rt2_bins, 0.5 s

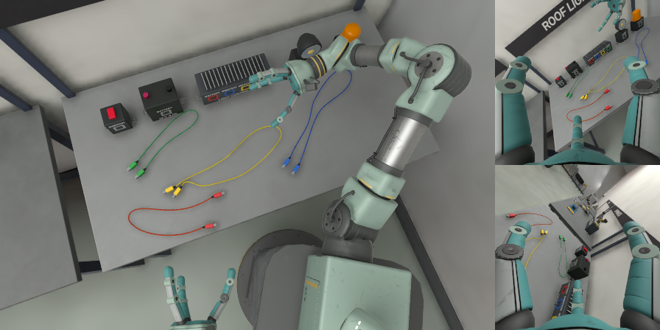R 301 -520 318, 79 59 -18, 62 -73 30, 142, tips 0 -82 146, 70 41 147, -70 41 147. L 368 -40 362, 24 -95 -20, -97 -24 -1, 142, tips 0 82 147, 71 -41 147, -71 -41 147. Base. Camera 275 -114 1129, 3 -25 -97, -98 -19 2

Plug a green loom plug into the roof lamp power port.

0 128 128 128 128 128 128 112 128 154 134 104 114 133 152 114 133 128 128 128 128 128 128 0 128 128 128 128 128 128 128 128 128 128 128 128
